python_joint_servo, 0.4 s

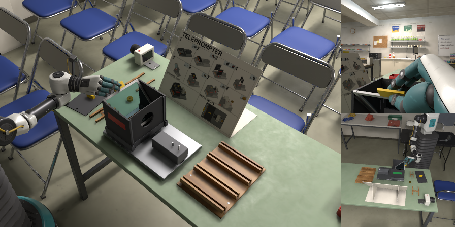R joints 10 14 70 -81 -74 134, 478 -498 195, 50 -72 -48, -32 -66 68, 0, tips 15 38 124, 25 50 125, 5 52 124, -10 41 58, -21 38 54. Torso joints 442. Base. Camera -409 -1098 1067, 66 28 -69, 39 -92 0
arm.servo_j([0.182, 0.240, 1.228, -1.408, -1.289, 2.338])
arm.gripper.move(0.000)
arm.move_thumb(0.015, 0.038, 0.124)
arm.move_index(0.025, 0.050, 0.125)
arm.move_middle(0.005, 0.052, 0.124)
arm.move_ring(-0.010, 0.041, 0.058)
arm.move_little(-0.021, 0.038, 0.054)
torso.move(0.442)
base.move(0.000, 0.000, 0.000)

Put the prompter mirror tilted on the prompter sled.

arm.servo_j([0.179, 0.245, 1.224, -1.403, -1.286, 2.344])
arm.move_thumb(0.020, 0.072, 0.107)
arm.move_index(0.019, 0.033, 0.117)
arm.move_middle(0.005, 0.040, 0.117)
arm.move_ring(-0.010, 0.041, 0.057)
arm.move_little(-0.020, 0.038, 0.055)
